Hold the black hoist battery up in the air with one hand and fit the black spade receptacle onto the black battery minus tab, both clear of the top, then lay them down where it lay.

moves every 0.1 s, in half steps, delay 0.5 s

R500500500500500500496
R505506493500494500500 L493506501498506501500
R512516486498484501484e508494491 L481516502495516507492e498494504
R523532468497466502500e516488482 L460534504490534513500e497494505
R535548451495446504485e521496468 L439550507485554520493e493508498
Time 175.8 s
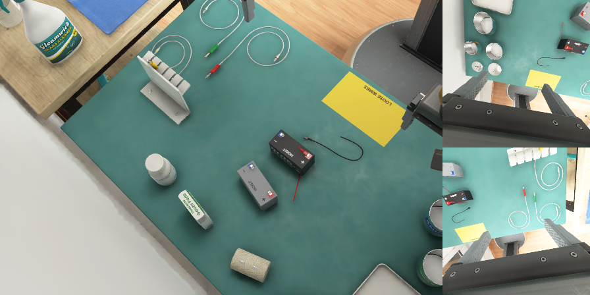C568 R473690397500600500428500570110e486617457 L560693316500600500428500570110e620619326

R547564434494430502500e519516454 L420566512486570527500e492532486
R553576425494420502486e518530445 L406576514486580534492e493552478
R554580421491418502500e518538442 L400580516491584537500e494566474
R556580420490418500486 L401580520496584539493e496576473
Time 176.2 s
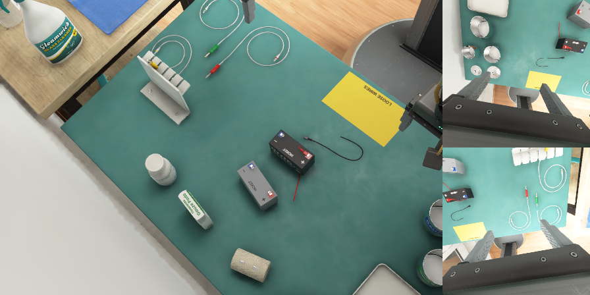C568 R474692395500600500423500564094e486617456 L558695316497600498434500575102e620619327

R560578421490416500500 L402578524501584540500e487586477
R560578421492416499485 L403576526507584541494e472594487
R559578423490416497500e533564433 L409574527510580538500e454596501
R559580420492416496488e539574433 L416570526515576534500
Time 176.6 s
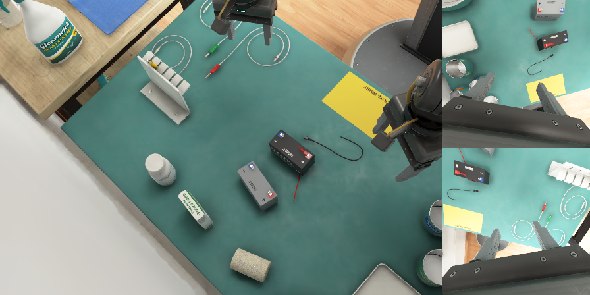C568 R483706382499600496402500520066e490619447 L541709319477597495477499597087e618624325

R555576425493418495500e548580431 L432556521514562527500
R553570432493424495496e554584434 L454540516511544520500
R544556447493440495500e554572446 L475520510507526512500
R533538464496458498500e546554461 L491506505502510506497
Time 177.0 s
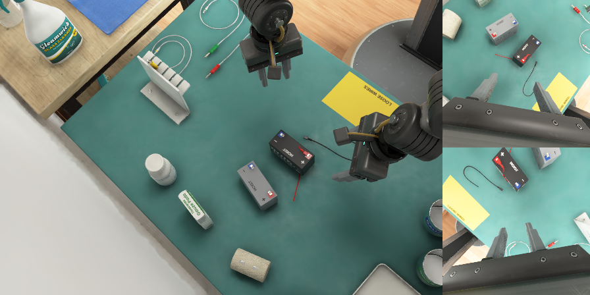C568 R495721366504599491407500463038e496628434 L522724324456588518535498594074e614640321

R518520481497476500500 L498500501501502502497
R507508492 L500498500500500500497
L498500501
hold
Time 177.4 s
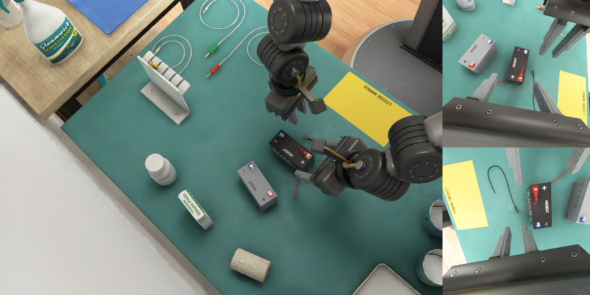C568 R506737351513599491441501420022e506643420 L510735328454578543568499573074e601656326

R500500500
hold
hold
hold
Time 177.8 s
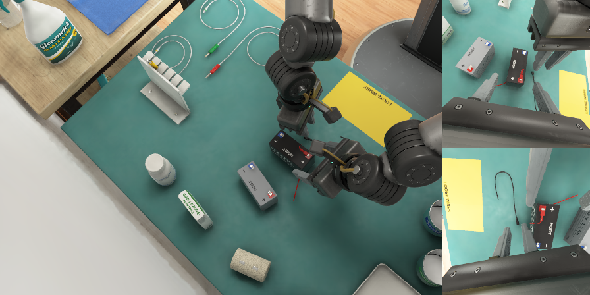C568 R510740348515599492454500411022e512651414 L509735328454577545570500571071e598659328

hold
R500508500
R502520499500500500497
R503536498500502500500
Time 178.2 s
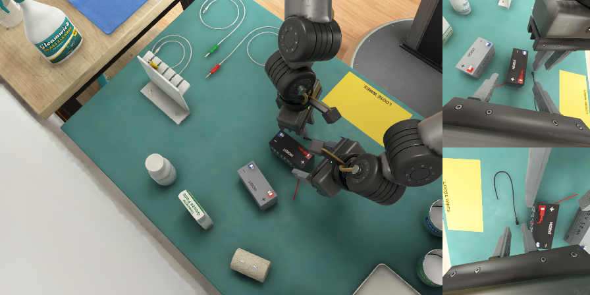C568 R510740348515599492453500412022e512651414 L509735328454577545570500572071e598659328

R503546498500504500500
R503548498
R503542498500502500500
R502530499
R500520500
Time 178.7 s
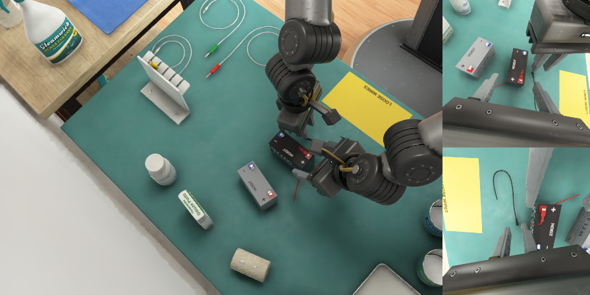C568 R510743347515598492453500412020e513653414 L509735328454577545570500572071e598659328

R500512500
R500508500
R500504500
hold
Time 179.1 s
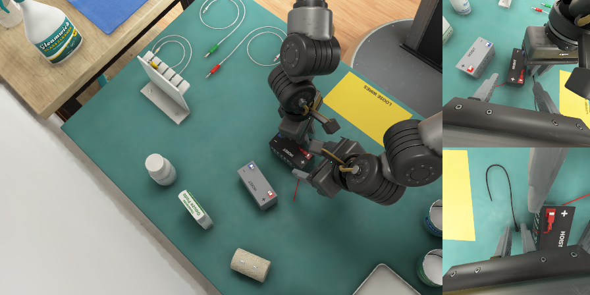C568 R510752347515598492451500413019e515660412 L509735328454577545570500572071e598659328

hold
hold
R500502500
R500504500
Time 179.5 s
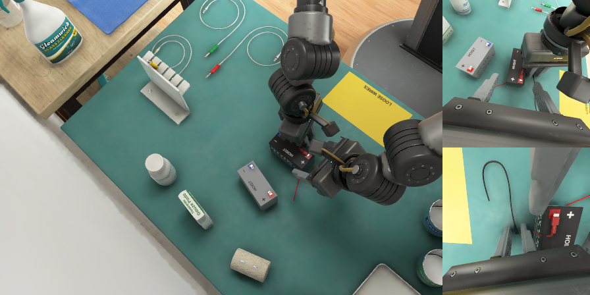C568 R510755347515598492451500413019e516662412 L509735328454577545570500572071e598659328

hold
hold
hold
R501502502500500500481
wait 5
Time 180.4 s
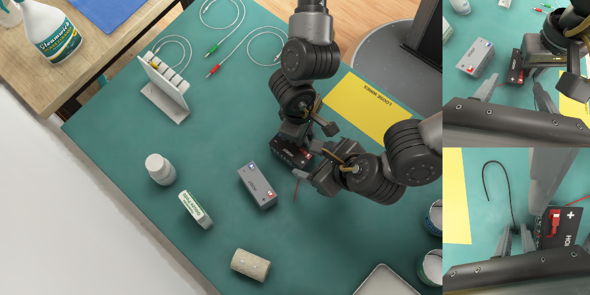C568 R510755347515598492451500413019e516663412 L509735328454577545570500572071e598659328

hold
hold
R500494500
R500484500
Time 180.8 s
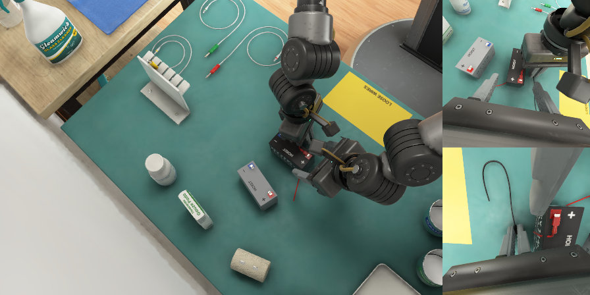C568 R510755347515599492451500413007e515663412 L509735328454577545570500572071e598659328

R500466500
R500452503500504500500 L501500502
R501432507500510500500 L501500502498498501500
R504420512502518499500
R505408516502530499500 L500500500500500500500
R505400522500540500500
R503394526500546500500
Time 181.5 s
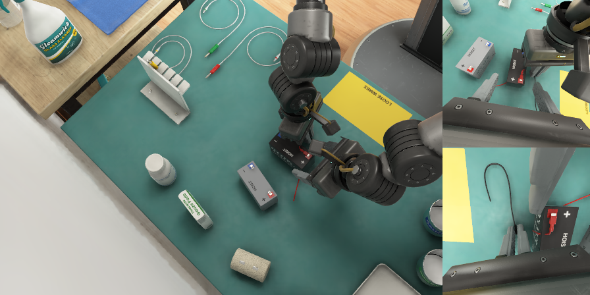C568 R510752347515598492451500413007e515660412 L509735328454577545570500572071e598659328

R504396527500548497500
R507402525500546497500
R507416522502540499500
R505438516502528499500 L500500500
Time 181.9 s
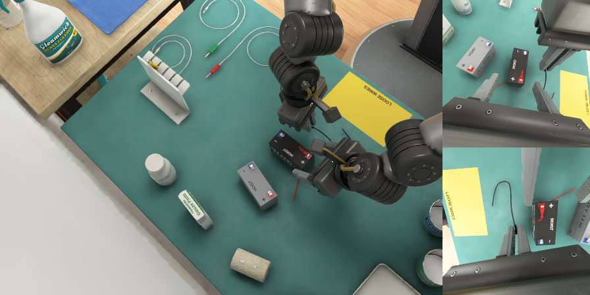C568 R511737349514599490441500420007e509648417 L509735328454577544569500572071e599659328

R502460512500520500500
R499480506
hold
hold
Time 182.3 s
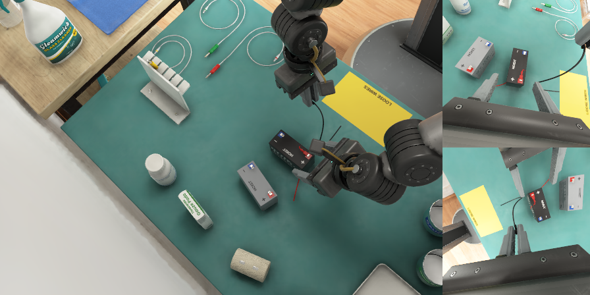C568 R512716354510598485418500443007e501636425 L509735328454577545570500572071e599659328

hold
hold
hold
hold
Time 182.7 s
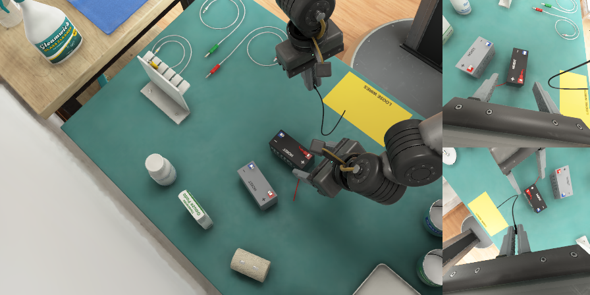C568 R512706356508598484410500456007e500630429 L509735328454577545570500572071e599659328

hold
hold
hold
hold
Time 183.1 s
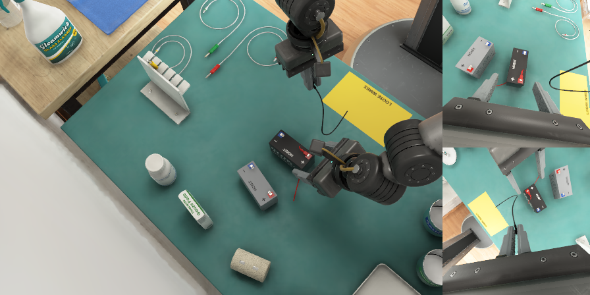C568 R512706356508598484410500456007e500630429 L509735328454577545570500572071e599659328

hold
hold
hold
L498508504
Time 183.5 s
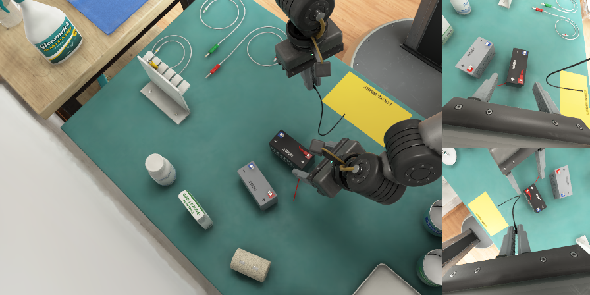C568 R512706356508598484410500456007e500630429 L509735328454577545570500572071e599659328

L493518508500498500495
L490536513
L485546517500498500492
L484550518500498500500
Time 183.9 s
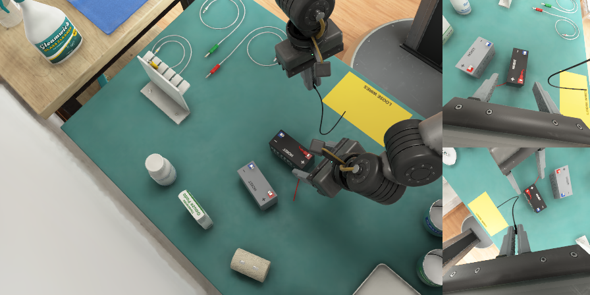C568 R512706356508598484410500456007e500630429 L509735328454577545570500572071e599659328

L481546518
L484540515
L487532516500500500497
L490522510
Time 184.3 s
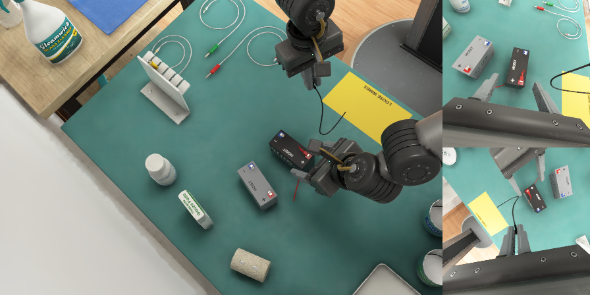C568 R512706356508598484410500456007e500630429 L508739329453577544569500572066e597662329

L492516509
hold
hold
hold
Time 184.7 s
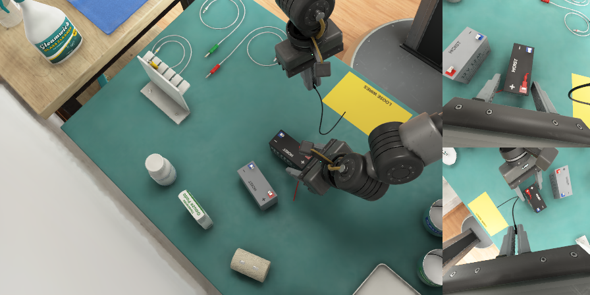C568 R512706356508598484410500456007e500630429 L505748333453577544569500573063e593669333

L500500500500500500460
L500500500500500500460
L500500500500500500460
L500500500500500500460
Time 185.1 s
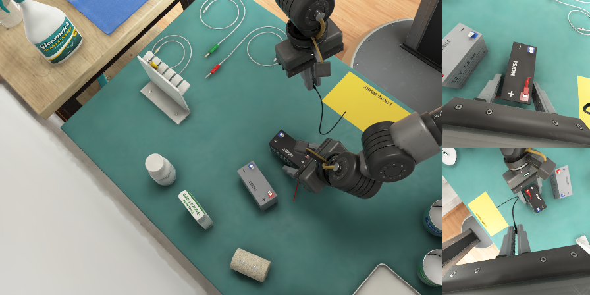C568 R512706356508598484410500456007e500630429 L503752335453577544569500573060e591673335

L500500500498500501490
L500500500498500501490
L500500500500500500490
hold
hold
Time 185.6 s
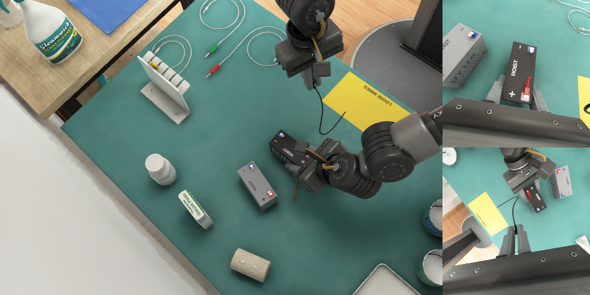C568 R512706356508598484410500456007e500630429 L503752335453577544568500573043e591673335

hold
hold
L500492500
L500480500
